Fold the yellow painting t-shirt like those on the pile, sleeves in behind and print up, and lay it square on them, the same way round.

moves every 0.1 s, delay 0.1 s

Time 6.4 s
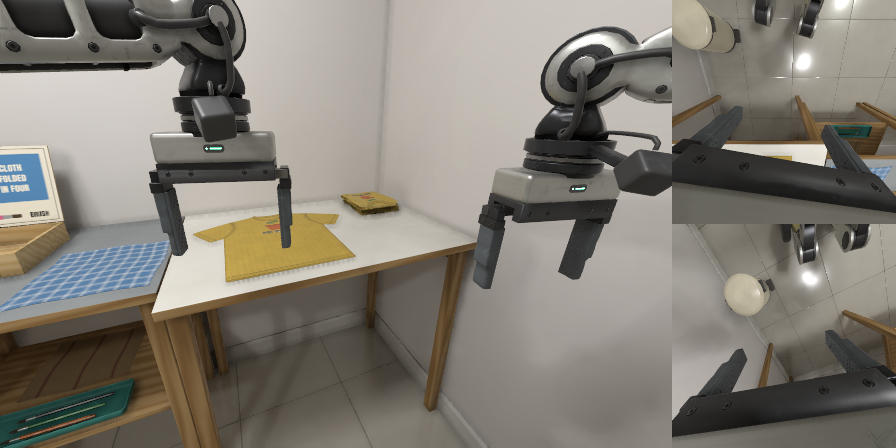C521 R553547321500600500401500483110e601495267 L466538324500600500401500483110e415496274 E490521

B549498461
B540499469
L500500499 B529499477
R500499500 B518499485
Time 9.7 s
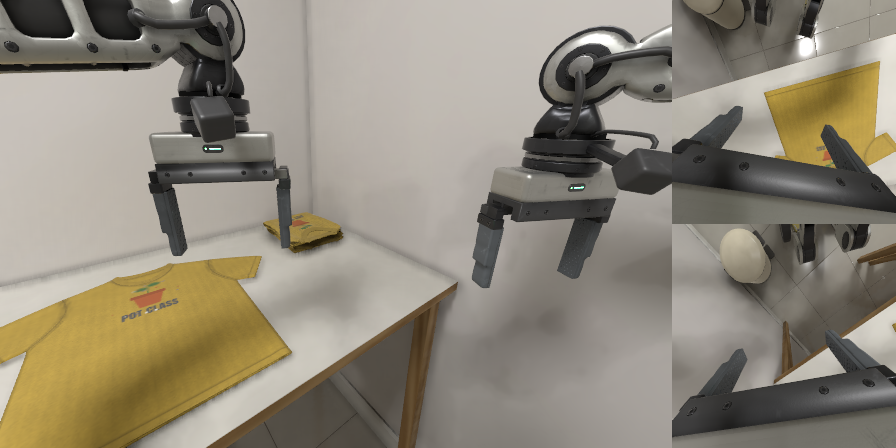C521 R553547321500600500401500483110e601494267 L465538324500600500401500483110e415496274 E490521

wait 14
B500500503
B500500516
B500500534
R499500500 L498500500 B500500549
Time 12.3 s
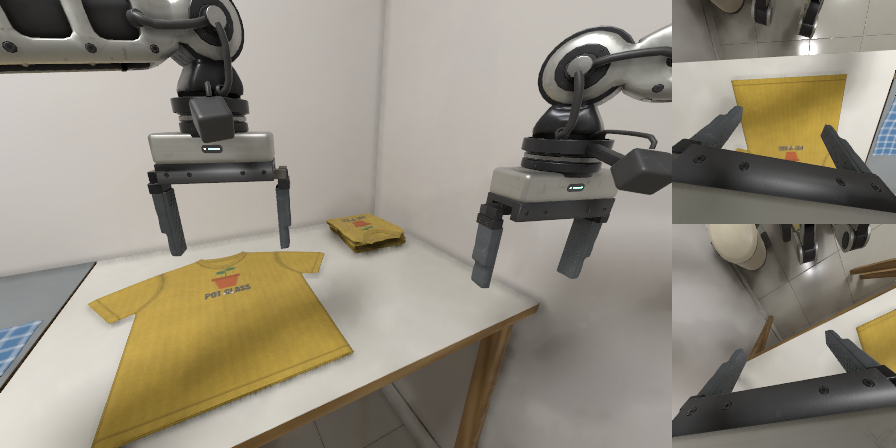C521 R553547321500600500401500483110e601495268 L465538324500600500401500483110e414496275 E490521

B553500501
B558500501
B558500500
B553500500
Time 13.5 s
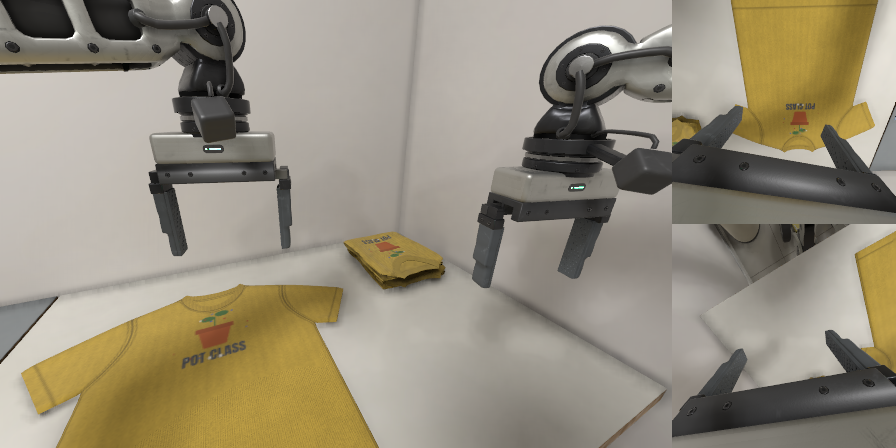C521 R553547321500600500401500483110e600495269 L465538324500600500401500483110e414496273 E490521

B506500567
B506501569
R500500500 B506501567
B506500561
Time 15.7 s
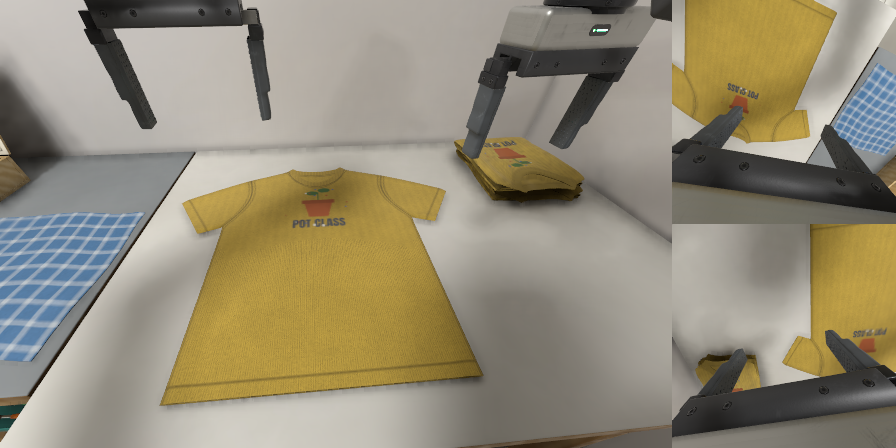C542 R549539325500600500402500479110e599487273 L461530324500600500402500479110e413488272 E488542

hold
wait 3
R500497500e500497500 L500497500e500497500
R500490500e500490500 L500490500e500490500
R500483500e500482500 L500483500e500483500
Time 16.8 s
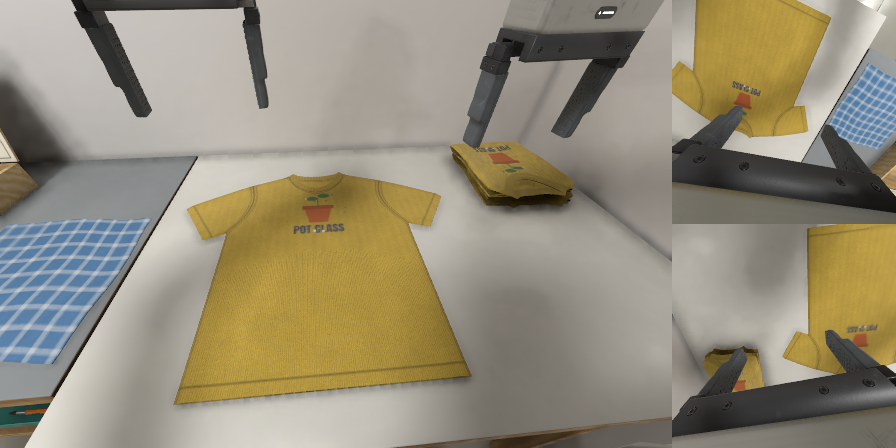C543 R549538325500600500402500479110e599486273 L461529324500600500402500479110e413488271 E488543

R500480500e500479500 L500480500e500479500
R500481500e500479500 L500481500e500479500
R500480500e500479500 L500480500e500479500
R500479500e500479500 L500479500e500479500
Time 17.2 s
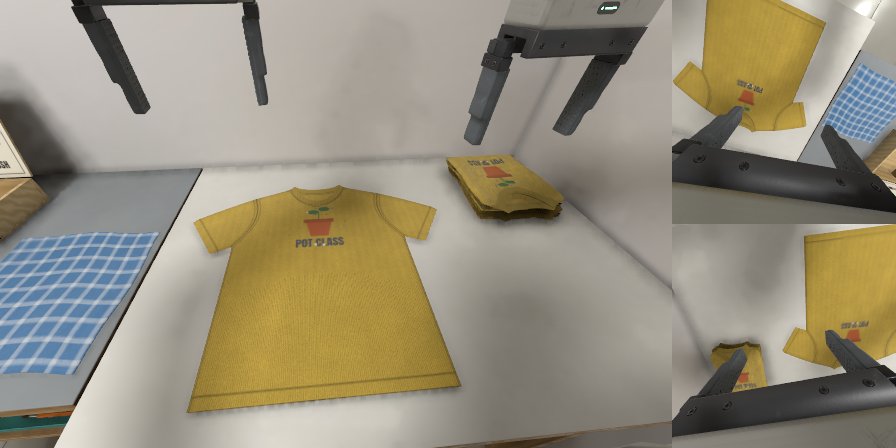C543 R549537325500600500402500479110e599486273 L461529324500600500402500479110e413488271 E488543

R500479500e500479500 L500479500e500479500
R500481500e500480500 L500481500e499480500
R500486500e501482501 L500486500e498482501
R500494500e501489501 L500494500e498489501
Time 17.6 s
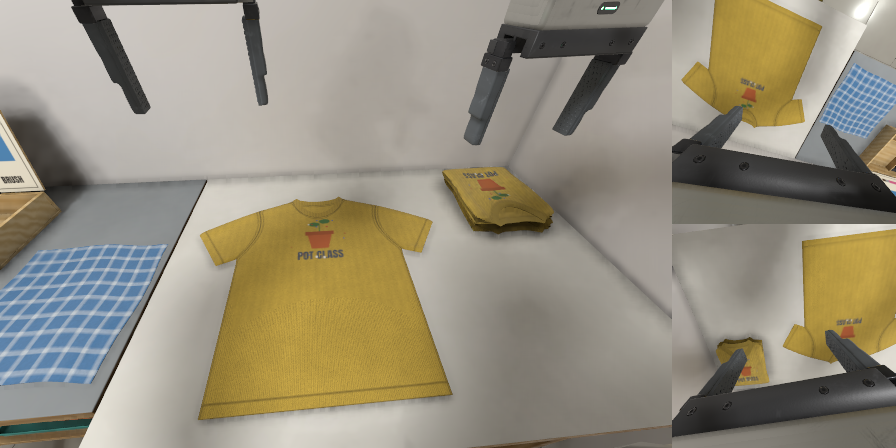C543 R549538325500600500402500479110e599486273 L461529324500600500402500479110e413488271 E488543

R500499500
hold
hold
hold
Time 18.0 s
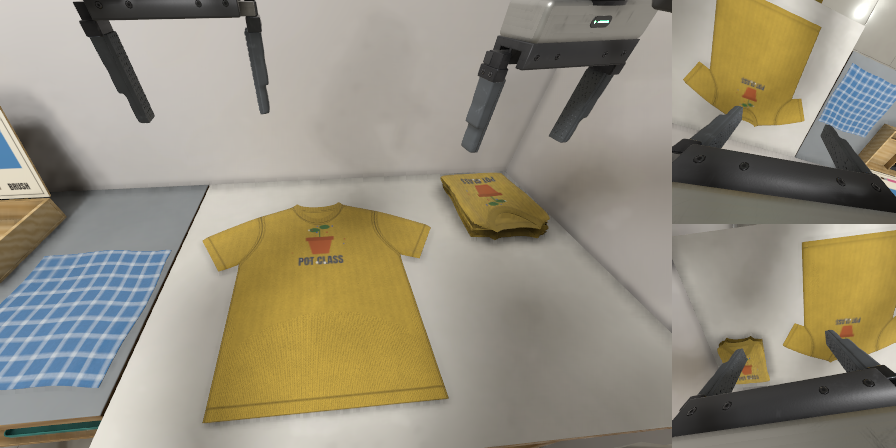C543 R549540325500600500402500479110e599487273 L461531324500600500402500479110e413488272 E488543

hold
B500500508
B500500525
B500500542
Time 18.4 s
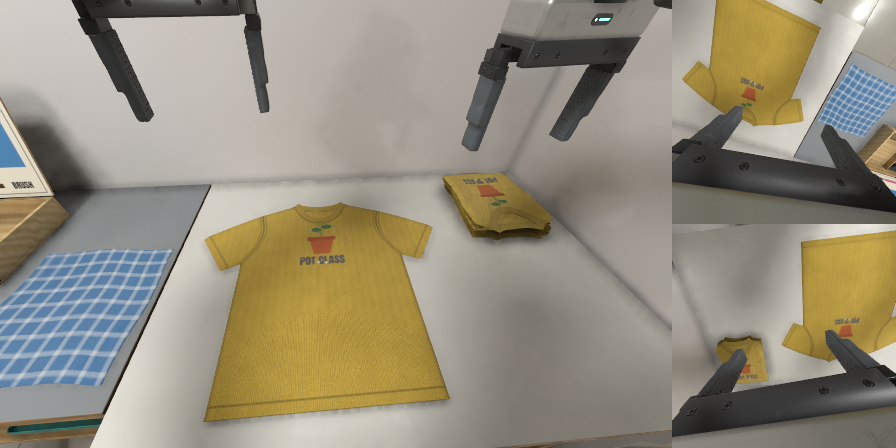C543 R549539325500600500402500479110e599486273 L461530324500600500402500479110e412488272 E488543

R498500501 L498500500 B500500551
B500500549
B500500537
R501500499 B500500517
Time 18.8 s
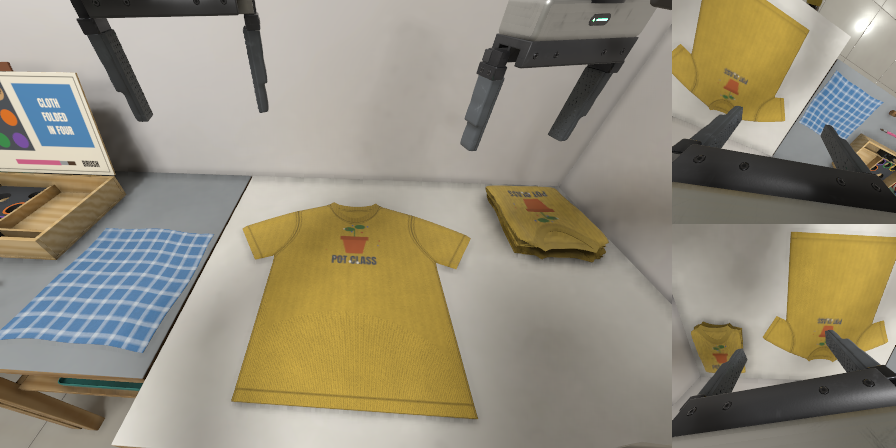C543 R549539325500600500402500479110e599486272 L461530324500600500402500479110e413488273 E488543

R502500499 L502499500
hold
hold
L499500500
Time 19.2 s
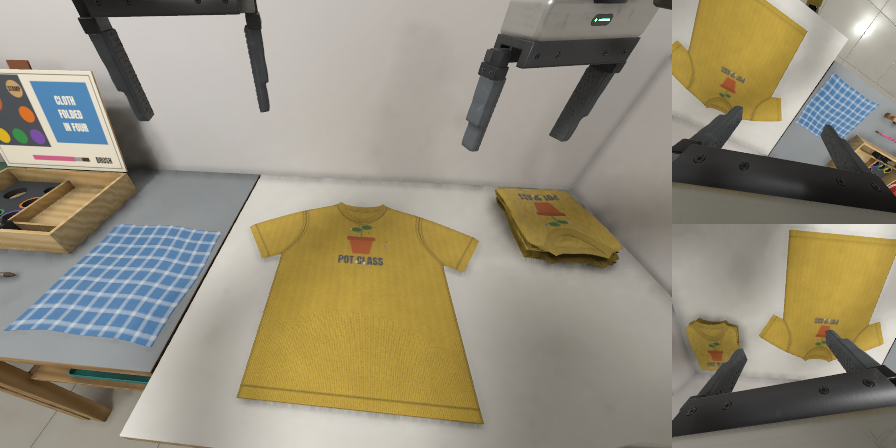C543 R549539325500600500402500479110e599486273 L461530324500600500402500479110e413488271 E488543

hold
hold
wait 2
R502499500500501501500
R505497500501501501500
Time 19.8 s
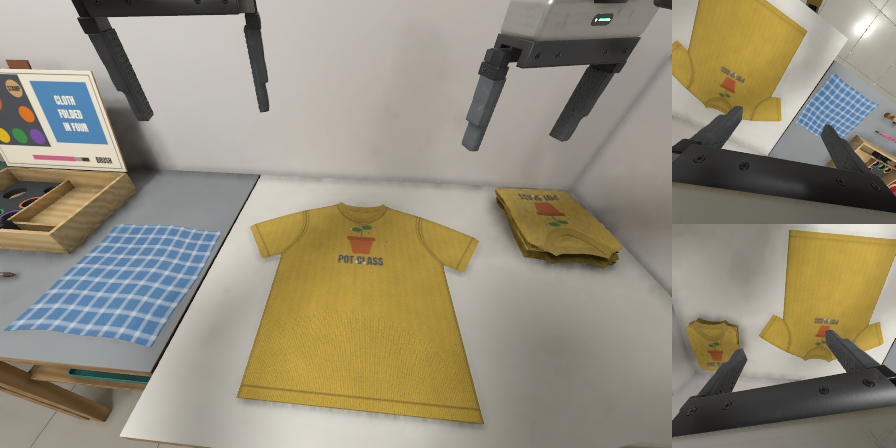C543 R549539325500600500402500479110e599487273 L461530324500600500402500479110e413488271 E488543

R508496500501502502500
R510495500501503503500e508504491
R513494501502503504500e510505489
R515492500502503505500e512507488
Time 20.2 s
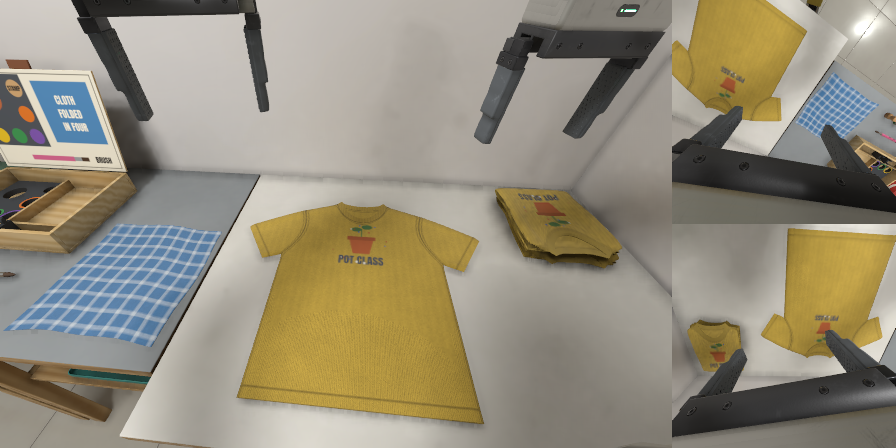C543 R553537325496600502402496482110e602488271 L461530324500600500402500479110e413488271 E488543

R516492499502504505500e514510487
R517493499503504506500e515513486
R518493499503504508500e516516485
R519494498503504509500e517519486
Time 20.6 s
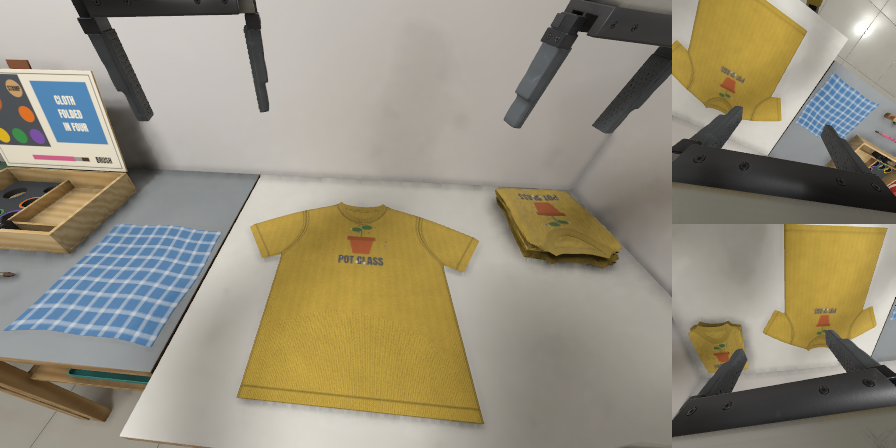C543 R559534325489599506401490487110e608492265 L461530324500600500402500479110e413488271 E488543

R519495498502504509500e517521487
R517497498502503510500e516523488
R515498498503502511500e515527490
R513499498503500512500e515530492
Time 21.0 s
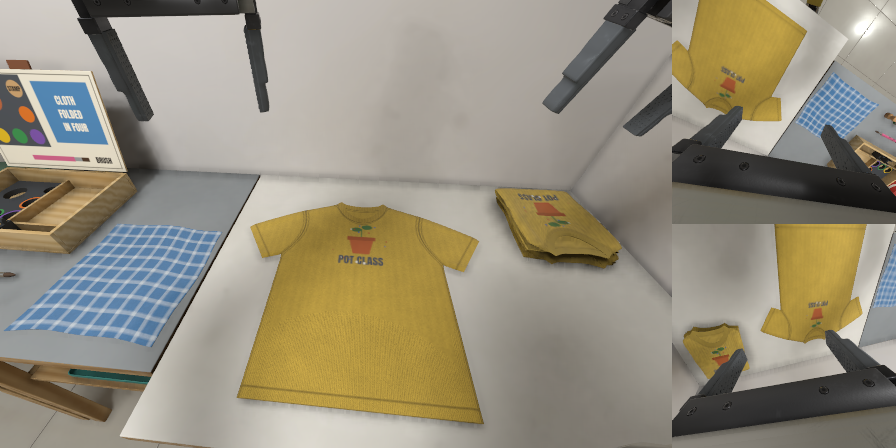C543 R567532324473596511404473492110e615502259 L461530324500600500402500479110e413488271 E488543

R510501499502499512500e513532496
R506502500502498512500e510532501
R502503501502496513500e508535504
R497503502503494513500
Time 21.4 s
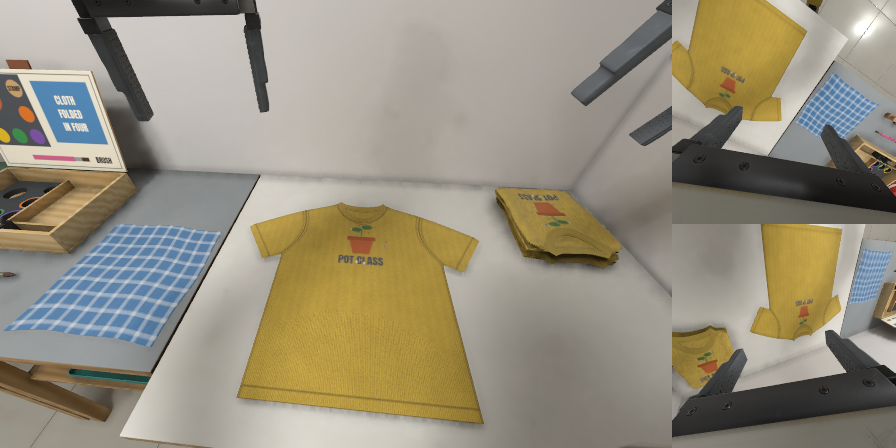C543 R571533324455588514411456488110e621516258 L461530324500600500402500479110e413488271 E488543

R492503503503492512500
R487502504503490511500e499529517
R481500505503489511500e496527522
R476497506504487510500e492529530
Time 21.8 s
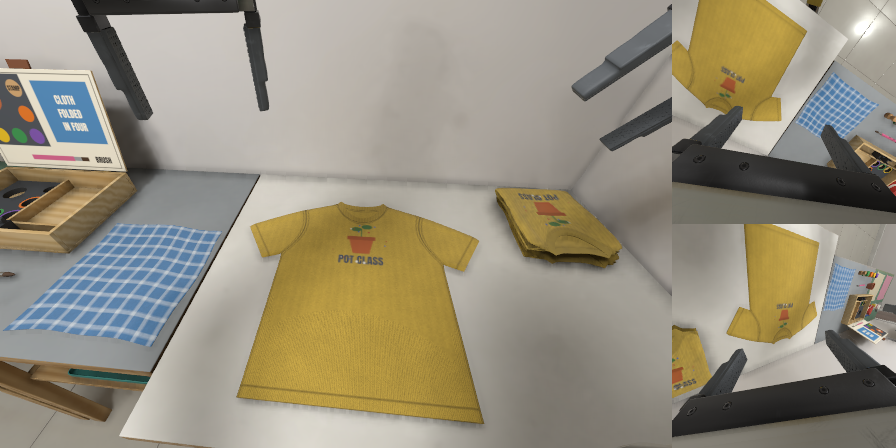C543 R567533325438578510423442475110e622531263 L461530324500600500402500479110e413488271 E488543

R472494506504486508500e489521532
R467493506504485506500e486513533
R464493507503486504500e482509536
R459496510501488502500e477504540
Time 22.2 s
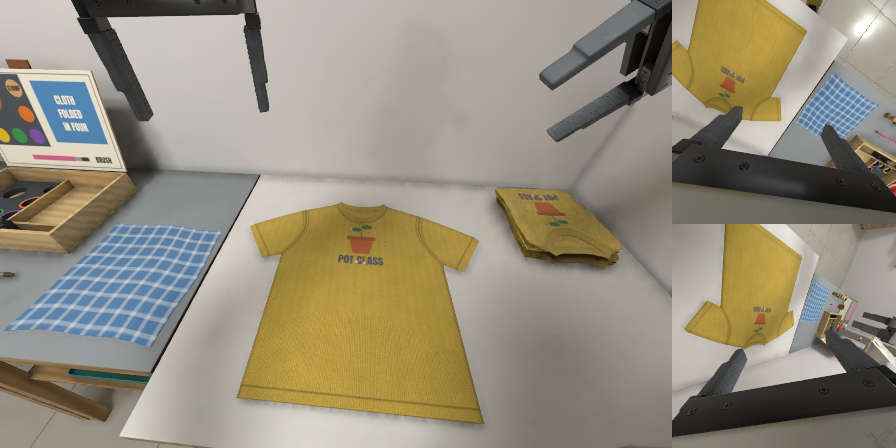C543 R554531328429570500437436457110e617540277 L461530324500600500402500479110e413488272 E488543

R453502513497491498500e472499542
R451510516493496494500e471495538
R452518517491502491500e472493532
R456525517490506489500e473490528
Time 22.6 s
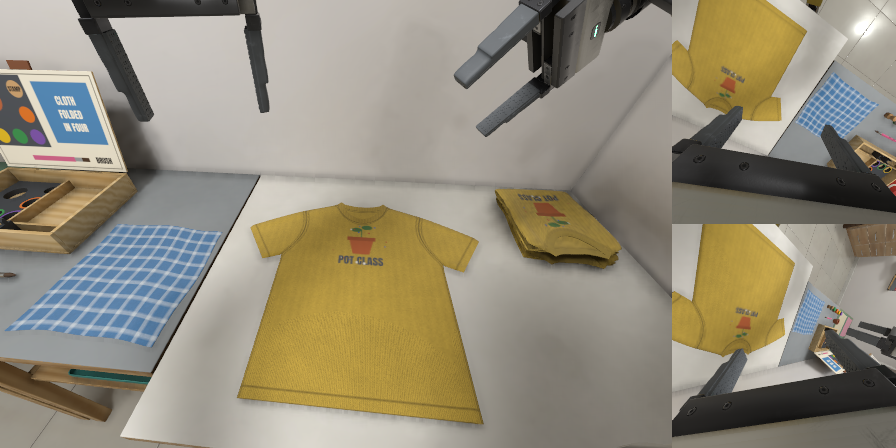C543 R534534334433573488438436454110e605540294 L461531324500600500402500479110e413488271 E488543

R460529517490509487500e473490525
R464531516491511485500e474489522
R468531515494512484500e474487518 Le500499499
R472531513496512484500e475487516
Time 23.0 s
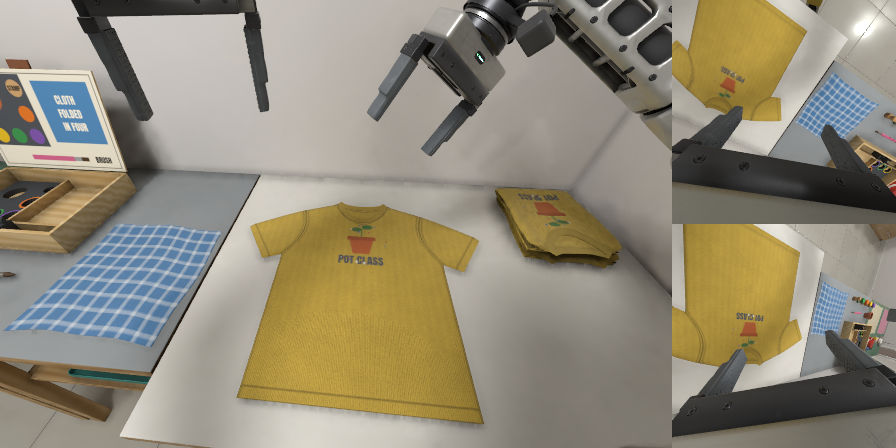C543 R517546341448584484421446472110e593535305 L461530324500600500402500479110e413488271 E488543

R476529512498511484500e475487514
R481527512500510485500e478486511
R485525511502510485500e479486509
R488522511503510486500e479486508
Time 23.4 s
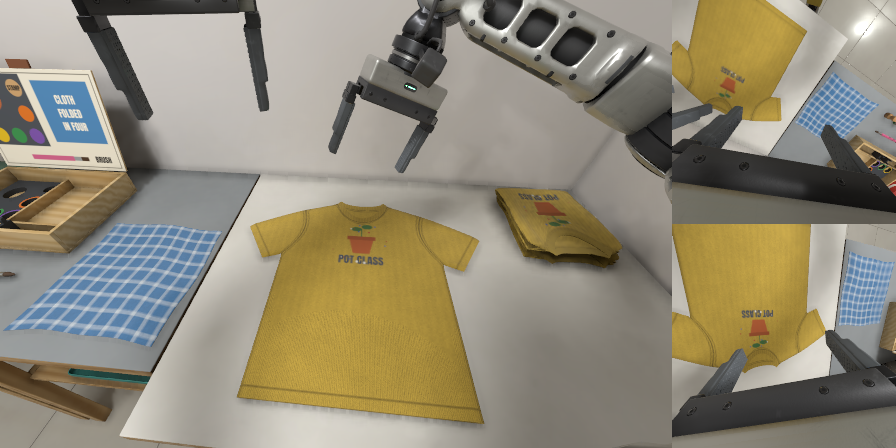C543 R507558346467594489407466487110e582530311 L461530324500600500402500479110e413488271 E488543

R491519511504509487500e481487506
R495515511505508488500e482487505
R497513510505508489500e484489504
R498511510505507491500e486490503
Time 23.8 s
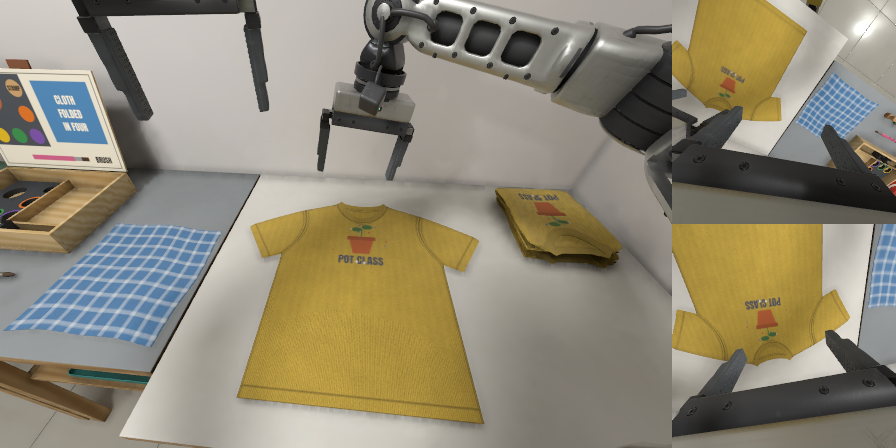C543 R504565350483599497401483497110e574524314 L461530324500600500402500479110e413488271 E488543

R499509509505506492500e488491502
R500507508505505493500e490492501
R501505507504504495500e492494501
R501504505503503496500e495496500
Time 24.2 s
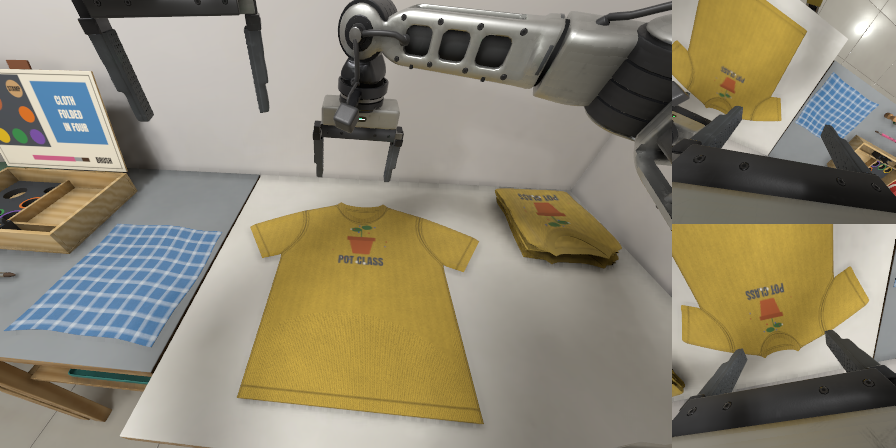C543 R503570354497600506400496507110e568520315 L461530324500600500402500479110e413488271 E488543

R501502503502502497500e496497500
hold
hold
R500500500
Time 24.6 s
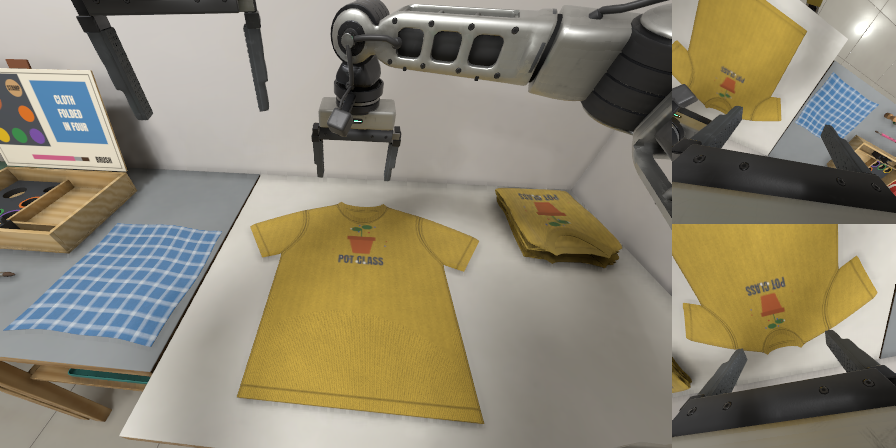C543 R504570355500600509400500509110e566518315 L461530324500600500402500479110e413488271 E488543

Le497506505
Le494514510
Le494519512
Le495520512
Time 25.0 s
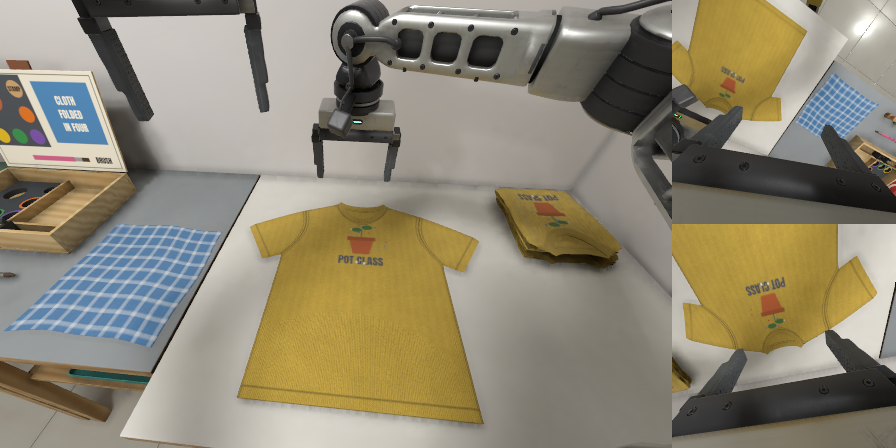C543 R504571355500600509400500509110e566518315 L461530324500600500402500479110e412491273 E488543

Le497519512
R500500500500500500460 L500500500500500500460e498519512
R500501501500500500460 L500502499500498500460e498514508
R499502502500500500460 L500505498500495500460
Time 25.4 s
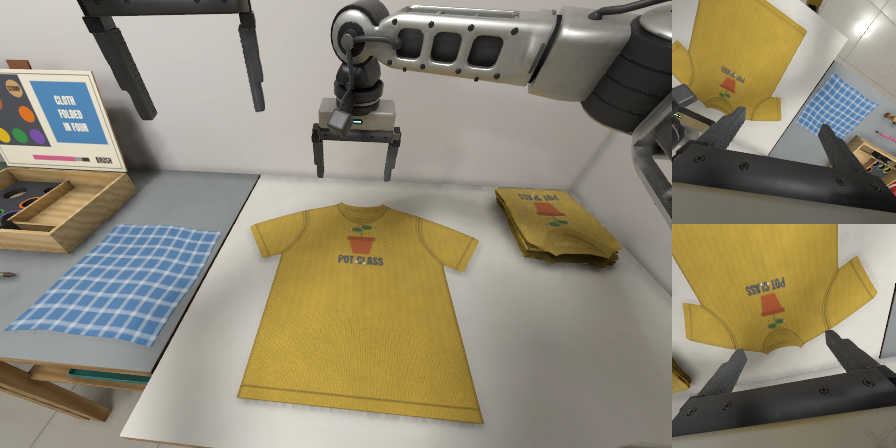C543 R504571355500600509400500509095e566518315 L461530324500600500402500478086e410499278 E488543

R498502502501500500469 L500507497500492500478
R497503503 L500509496500490500500
R497505505501500500500 L500512494500487500500
R497506506501500500500 L501515493500483500500
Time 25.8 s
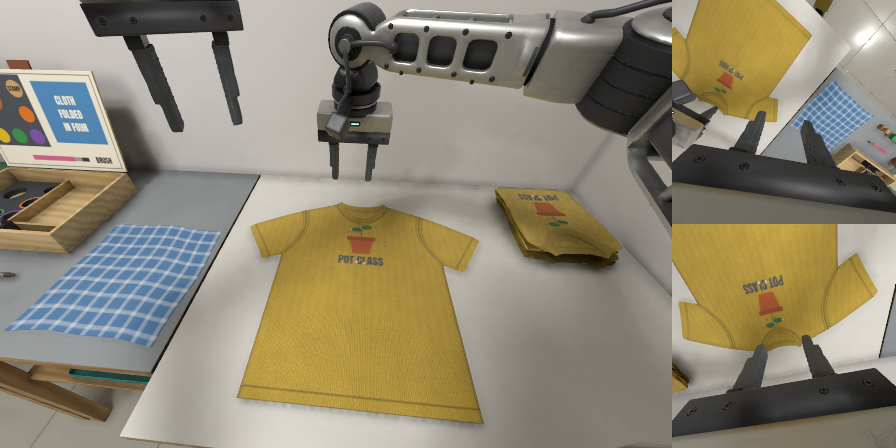C543 R503572356500600510400500509049e565519316 L461533322500600500405500468049e408501279 E488543

R497506506502500500500 L501516492500482500500
R496506506 L502515492500482500500
R496506506 L502516492500482500500
R496506506501499500500 L502516491500482500500
